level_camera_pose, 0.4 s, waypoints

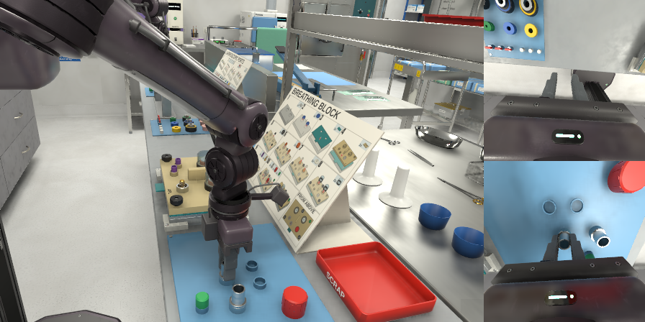R -3 437 509, 0 100 0, 32 0 -95, 21. L -271 300 1196, 0 100 0, 28 0 -96, 27. Base. Camera 1321, 2 40 92, 100 -6 0
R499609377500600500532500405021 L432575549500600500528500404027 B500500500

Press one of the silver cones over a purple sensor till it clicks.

R499605377500600501532500405000
